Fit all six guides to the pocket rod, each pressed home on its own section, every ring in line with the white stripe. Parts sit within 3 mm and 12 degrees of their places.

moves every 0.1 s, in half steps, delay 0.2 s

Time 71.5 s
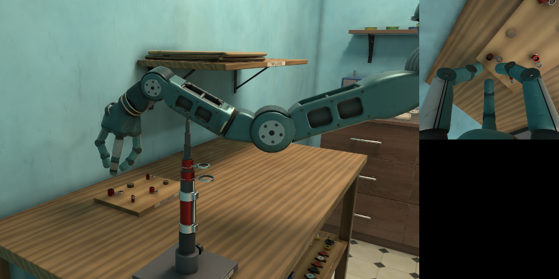C514 R443570459477597509590524464025t500479653i518510652m482510652e534538438

R485554507
R495544502
R499532502
R500524500
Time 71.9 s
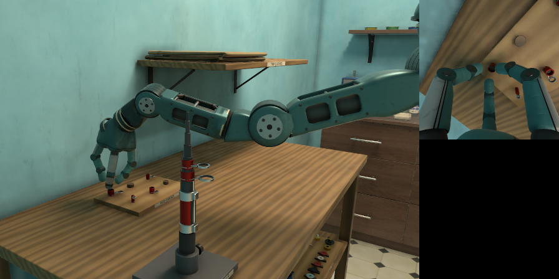C514 R439581461478597509591524465025t500479653i518510652m482510652e533536438

R503514497
R506506494
hold
R501502503t500503500i498499501m502499501
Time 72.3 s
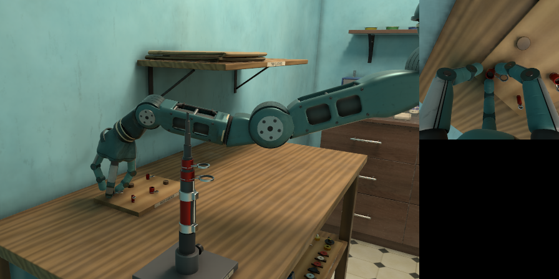C514 R439585461477597510590525465024t500479653i518510652m483510652e534539438

R499504504t500506500i496498501m504498501
Ri496498500m504498500
Rt500506500i495497500m505497500
Rt500503500i495497500m505497500
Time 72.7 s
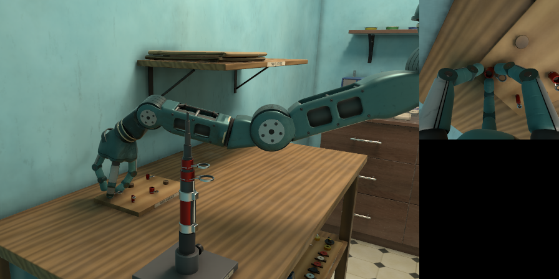C514 R440585461477597510590525465018t500483653i515509653m485508653e534538438

Rt500500499i495497500m501500500
Rt500504497i496498497m504498497
R499506502t500509496i492495495m509495495
Rt500512495i488493492m514492492
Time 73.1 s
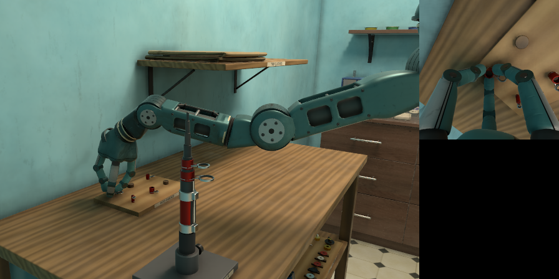C514 R440585461477597510590525465014t500484653i513507654m487508653e534538438

R500498500
R500490500
R499478502
R500470500
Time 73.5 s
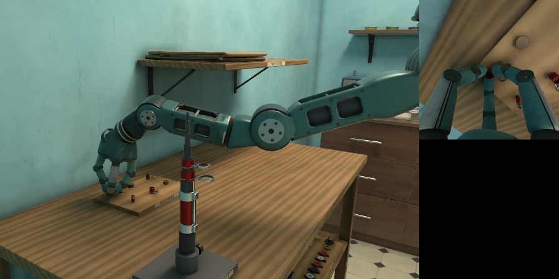C514 R440585461477597509590525465011t500487652i512507652m488507652e534538438

R500470500
R500474500
hold
R500496500
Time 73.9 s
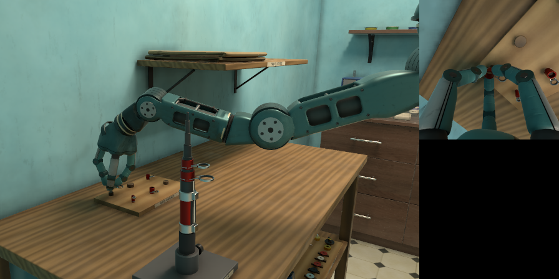C514 R440579461477597509590525465011t500487652i512507652m488507652e533537438

R500500500
hold
R501500498
R503496491497500501500
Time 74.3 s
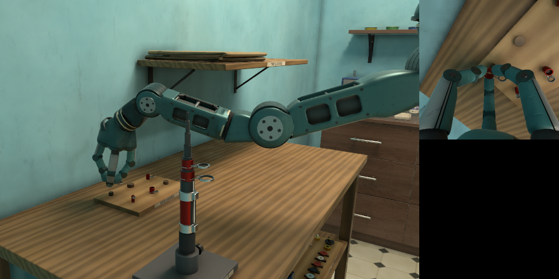C514 R440578461477597510590525465011t500487652i512507652m488507652e533537438

R507492481497502503500
R514482465496504505500
R522474448495506507500
R531464435492506510500
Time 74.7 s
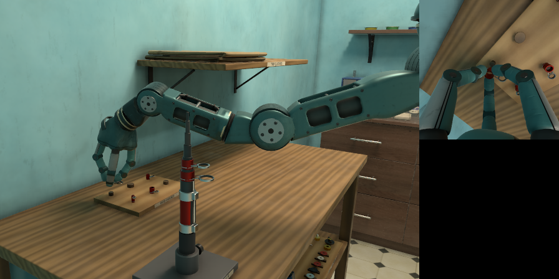C514 R441577458476597508590526464011t500487652i512507652m488507652e535541436

R536460426492508512500
R543462420492508512500
R545472420492508512500
R542488428492506510500
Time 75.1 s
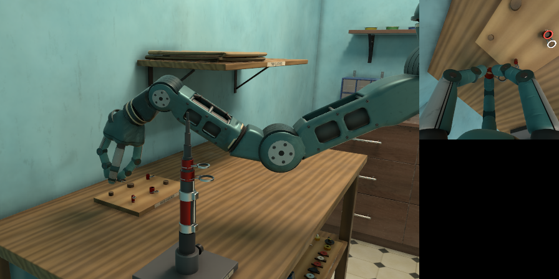C514 R447569444468595505585531458011t500487652i512507652m488507652e540552429

R536502438493506508500
R526508456496504505500
R516508472497502503500
R507506486
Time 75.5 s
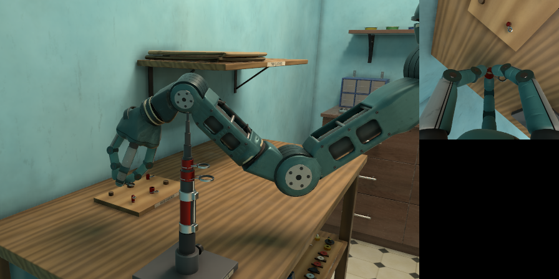C514 R456567430461592502581535452011t500487652i512507652m488507652e546560422

hold
hold
hold
hold
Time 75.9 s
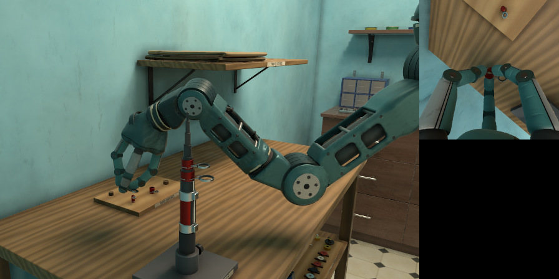C514 R457568427460592501580535452011t500487652i512507652m488507652e546561421

R500494500
R500484500e500486500
R500474500e500474500
R500464500t500509496i487494493m513492492e502464501
R502456501i487494493m513492492e500458500
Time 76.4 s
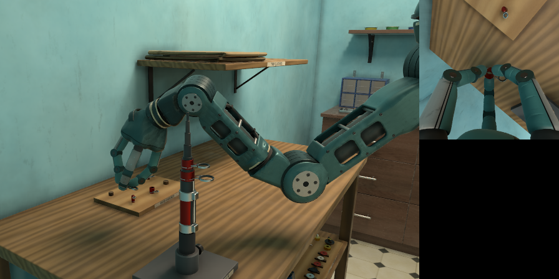C514 R457565427460592501580535452011t500487652i512507652m488507652e546558421

R502448501i487494493m513492492e497452501
R500446500i487494493e496452501
R500452500i487494493e498456499
R500458500i487494493e500458500
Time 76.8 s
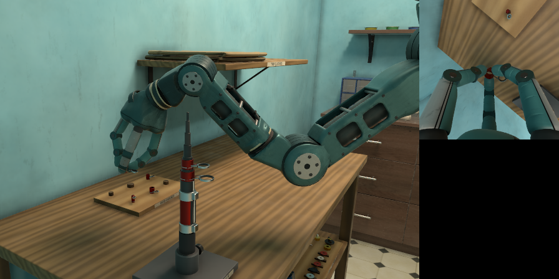C514 R457554427460592501580535452011t500486652i512507652m488507652e546549421

R500460500i487494493e502458501
R500458500i487494493e500456500
R500456500i487494493e500456500
R500458500i487494493e500458500
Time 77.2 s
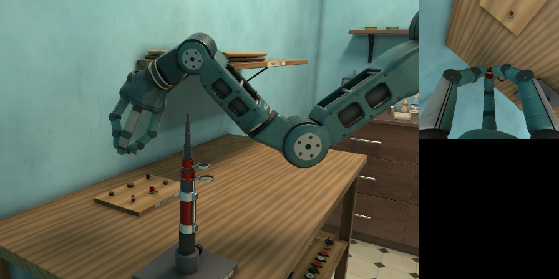C514 R457545427460592501580535452011t500486652i512507652m488507652e546539421

R500458500i487494493e500458500
R500460500i487495493e502460501
R500458500i487495493m513492493e500458500
R500458500i487495493e500458500
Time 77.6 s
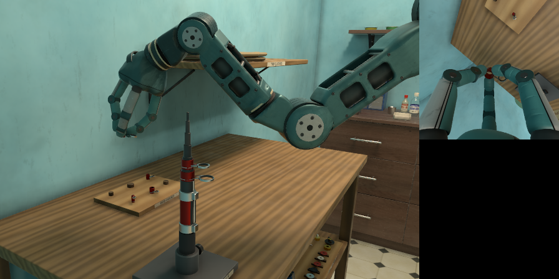C514 R457536427460592501580535452011t500486652i512507652m488507652e546530421

R500456500i487495493e500458500
R500458500i487495493m513492492e500460500
R500460500i487495493m513492492e502462501
R499460502i487495493m513492492e502460501
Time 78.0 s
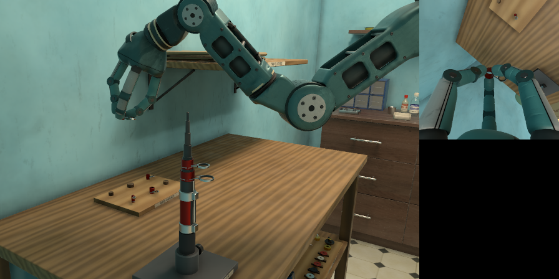C514 R457527427460592501580535452011t500486652i512507652m488507652e546521421

R499460502i487495493e502458501
R502460501i487495493e502458501
R502460501i487495493m513492493e503460499
R500466500i487495493e504462499
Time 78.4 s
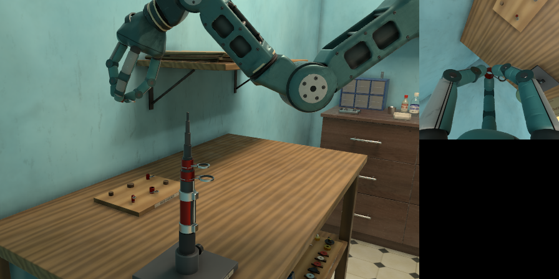C514 R457518427460592501580535452011t500486652i512507652m488507652e546512421

R500476500i487495493e504470499
R500488500i487495493m513492492
R500496500i487495493m513491492
Ri487495493m513491492
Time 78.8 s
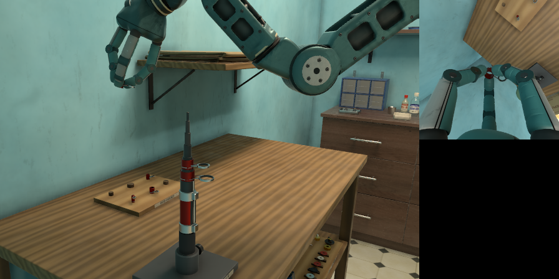C514 R457513427460592501580535452011t500486652i512507652m488507652e546506421

Ri487495493m513492492
Rt499509496i487495493m513491492
Rt499509496i487495493m513491492
R504498495t499509496i487495493m513492492
R512498485501502498500t499509496i487495493m513492492
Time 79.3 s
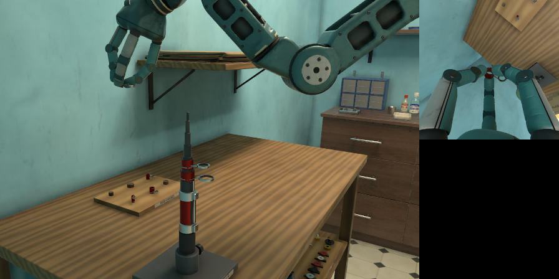C514 R457513427460592501580535452011t500486652i512507652m488507652e546506421

R523498470500506494500t499509496i487495493m513491492
R535496453501508492500t499509496i487495493m513492492
R548496436499512489500t499509496i487495493m512491492
R558496425500514487500t499509496i487495493m512491492
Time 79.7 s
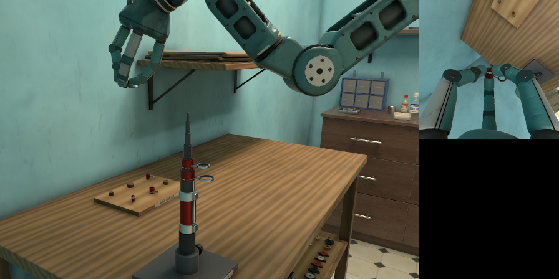C514 R461513421463593502580533449011t500486652i512507652m488507652e547507417

R564496419501514485500t499509496i487495493m512491492
R567496417499514485500t499509496i487495493m512491493
R567496417501516484500t499509496i487495493m512491493
R566498419502516482500t499509496i487495493m512491493
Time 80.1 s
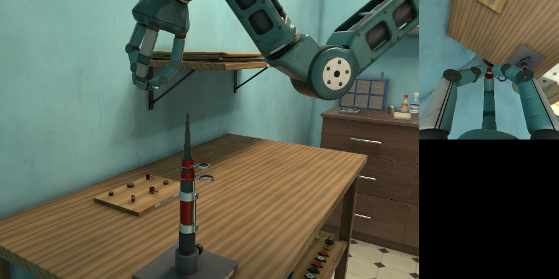C514 R475512405473596505577525441011t500486652i512507652m488507652e550507405

R561502422505516480500t499509496i487495493m513491492
R550508430504514482500t499509496i487495493m513491492
R536512445502510488500t499509496i487495493m513491492
R524510462501506492500t499509496i487495493m513491492
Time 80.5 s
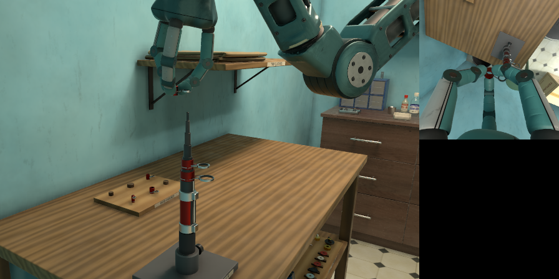C514 R488513388486598510572518433011t500486652i512507652m488507652e552504393

R514506479502504494500t499509496i487495493m513491492
R506502494t499509496i487495493m513491492
Rt499509496i487495493m513491492
Rt499509496i487495493m513491492
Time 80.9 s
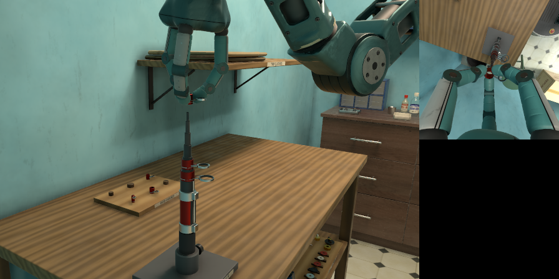C514 R492514383490599512570516430011t500486652i512507652m488507652e553503389

Rt499509496i487495493m513491492
R500506500t499509496i487495493m513491492
R498514499501502503500t499509496i487495493m513491492
R498526499503502503500t499509496i487495493m513491492
R500538500t499509496i487495493m513491492
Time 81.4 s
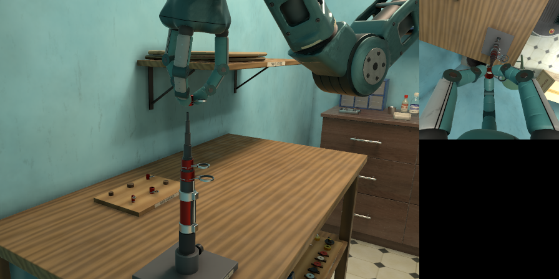C514 R492516383489599512570516430011t500486652i512507652m488507652e554504390

R500548500t499509496i487495493m513491492
R500552500t499509496i488495493m513491492
R500546500t499509496i488495493m513491492
R502534501t499509496i488495493m513491492
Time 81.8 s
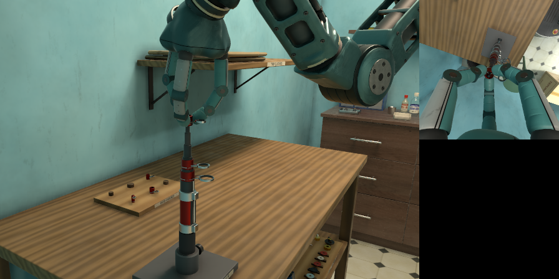C514 R491525383489598514569517430011t500486652i512507652m488507652e557508391

R500522500t499509496i488495494m513491492
R500516500t499509496i488495494m513491492
R500510500t499509496i488495494m513491492
Rt499509496i488495494m513491492
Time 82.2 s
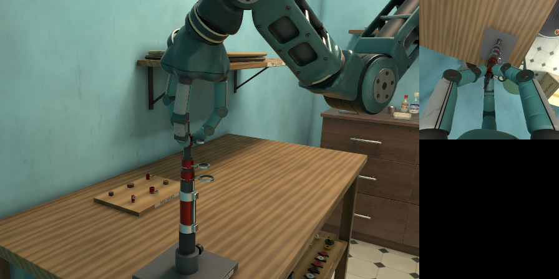C514 R492531383489598514569517430011t500486652i512507652m488507652e559511392

Rt499509496i488495494m513491492
Rt499509496i488495494m513491492
Rt499509496i487495494m513491492
R500504500t499519489i475488483m524484482
R500510500t499532477i461479464m538477462
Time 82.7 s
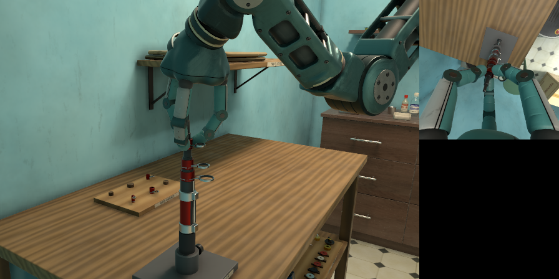C514 R492531383489598513569517430011t500486652i512507652m488507652e559511392

R500516500t499539468i455476449m544473447
R500514500t499539469i456476449m544474448
R500516500t499538469i456476449m544474448
R500520500t499538469i456476450m543474449
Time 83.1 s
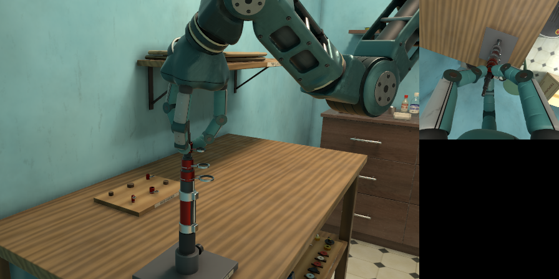C514 R492534383489598514569518430008t500488651i511506651m489506651e560512393

R500524500t499538469i456476450m544474449
R500530500
R500538500t499538470i456476451m543474450
R500544500t500539467
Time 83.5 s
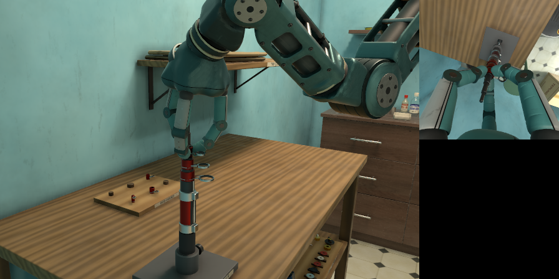C514 R492536383487598513569518430008t500488651i511506650m489506651e561512393

R498546499
hold
hold
R500528500
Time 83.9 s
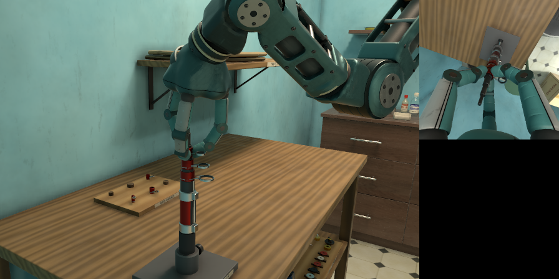C514 R492536383486598513569519430008t500488651i511506650m489506650e561513393

R500514500t500539468i457475453m543475452
R499504502
R500496500
R500496500
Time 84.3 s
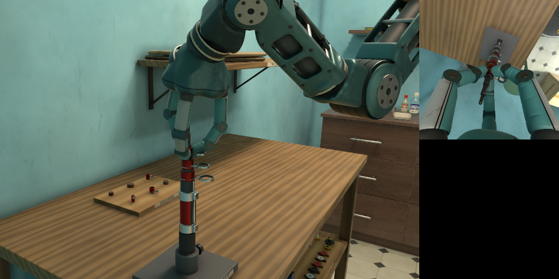C514 R492536383488598513569517430008t500488651i511506650m489506650e560513393

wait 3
Rt500531477i464479466m537479466
Rt500512494i485491492m515491492
Rt500499500i499500500m501500500
Rt500499500i501500500m500500499
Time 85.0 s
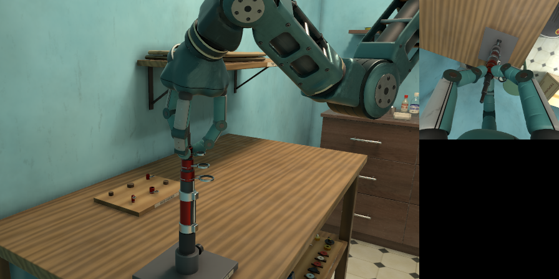C514 R492535383489599513569517430009t500487651i511506651m489506651e560512393

Rt500499499i501500499m499500499
Rt500499499i501500499m499500499
R500502500t500498499
hold
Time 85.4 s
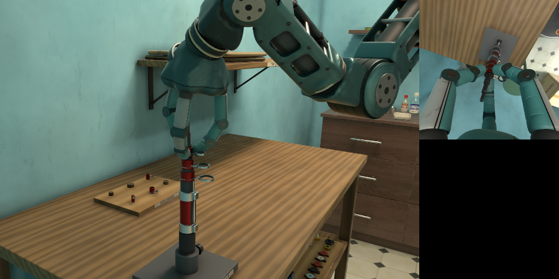C514 R492535383489598513569517430015t500484652i514508651m486508651e560512393

Ri500500499
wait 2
R500496500
R500486500t500501500
R500470500i500500501
R500456500
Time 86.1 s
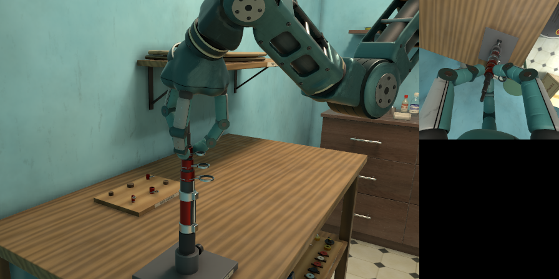C514 R492534383489598513569517430016t500483651i514508650m486508651e560512393

R499444502t500498501i501500501m499500501
R499436502i502501501m498501501
R498436506t500498501m498501501
R494444513499498502500t500498501i502501501m498501501
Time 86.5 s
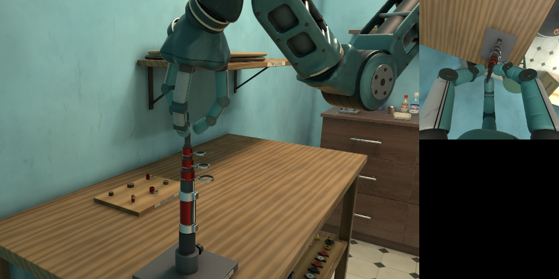C514 R492523383489598513569517430018t500482652i515508651m485508651e556507391

R483470532497494508500
R472500552494492511500t500499500
R463524570494492511500
R462536580494494511500
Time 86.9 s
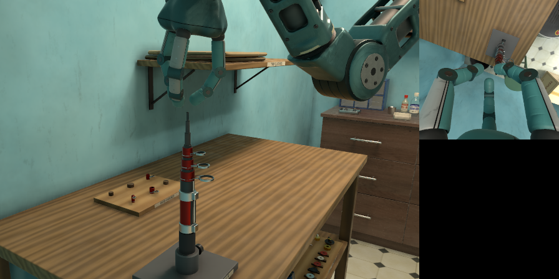C514 R488516389484598511571519432021t500481653i516509652m484509652e554506394

R464548587497494509500
R467554588497492508500
R472560586500492506500
R475562584500492506500
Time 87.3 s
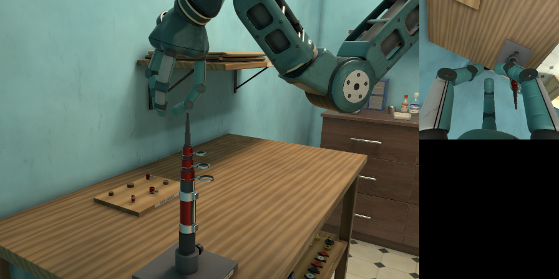C514 R480525407477597507573522435021t500481652i516509652m484509652e556514407

R479566584502492505500
R481566585503494503500
R482566583504494501500
R482566583504494501500
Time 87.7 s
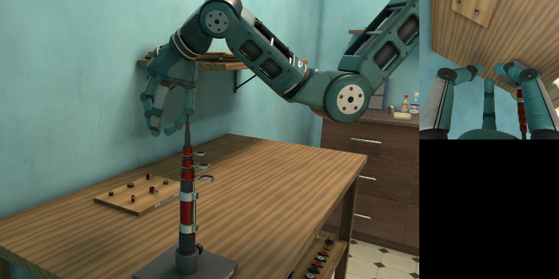C514 R475539425474596507576524440021t500481652i516509652m484509652e561520418

R484568583506494500500
R484566583507494498500
R486566584506494496500
R486566582506494496500
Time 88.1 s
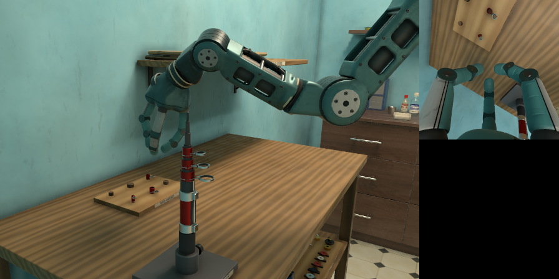C514 R471553443475596509579526444021t500481652i516509652m484509652e563521426

R489560575506494496500
R491548563506494496500
R495534545505496498500
R496522530
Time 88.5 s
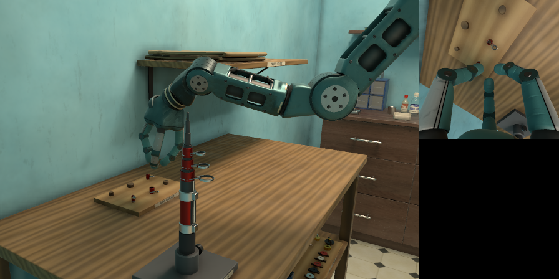C514 R469566458479597511582524449021t500480652i516509652m484509652e561520432

R497510514
hold
hold
R500500500
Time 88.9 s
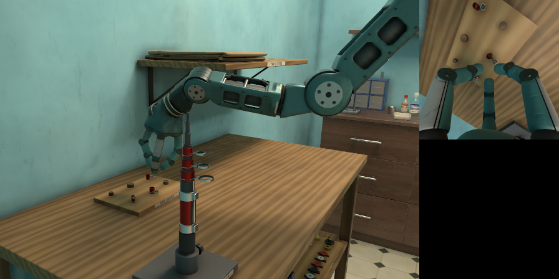C514 R468569463479597513583525450021t500481652i516509652m484509652e560519434

hold
R499504502
R496512505
R490524511501502498500
R482534515501504498500
R482542515500504500500
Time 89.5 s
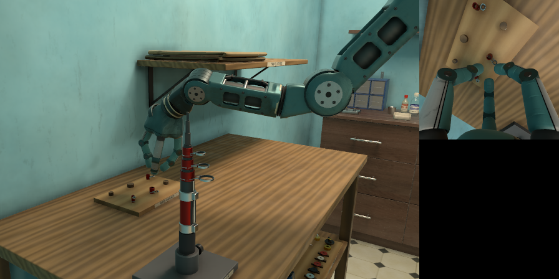C514 R468571463479597513583525450021t500481652i516509652m484509652e559518435

R488546511
R496542505
R499530502
R502522501
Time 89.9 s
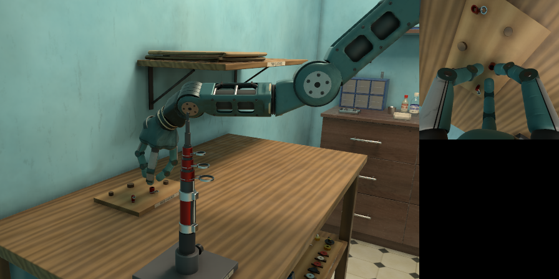C514 R465580466480597513582524448021t500480652i516509652m484509652e554513436

R500516500
R500512500t500505500i496498500m504498500
R500508500
Rt500505500i496498500m504497500
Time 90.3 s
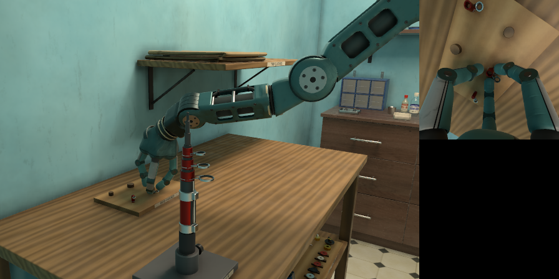C514 R465585466480597513582524448021t500481652i516509652m484509652e552511437

Rt500505500i496498500m504498500
Rt500505500i496498500m504498500
Rt500501499i498499499m502499499
Rt500504497i493496496m507496496
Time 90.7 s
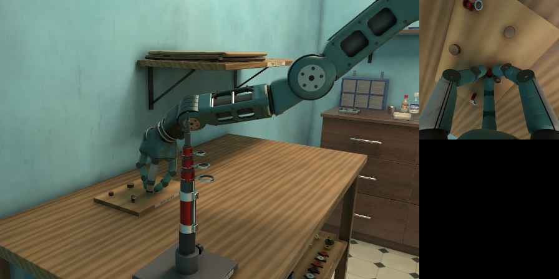C514 R465585466479597513582525448011t500487653i512507653m488507653e552511437

Rt500508495i489494493m511494493
R500498500t500509496i488493493m512493493
R500492500t500508496
R500482500
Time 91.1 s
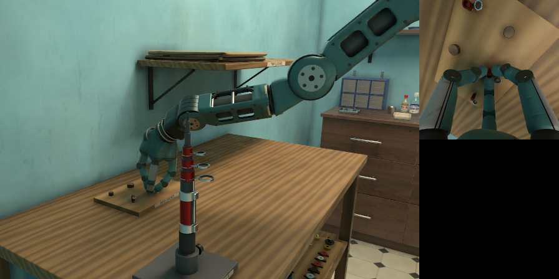C514 R465585466480597513582524448009t500488652i511506652m489506652e552511437

R500472500
R500470500
R500472500
R500482500
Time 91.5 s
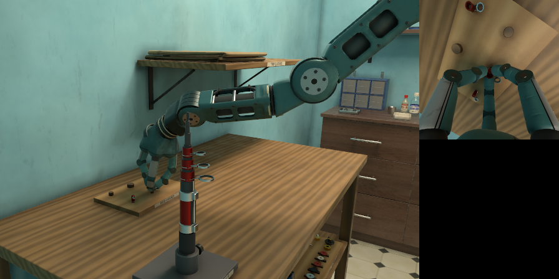C514 R465581466479597513582525448008t500488652i511506652m489506652e554513436

hold
R500498500
hold
hold
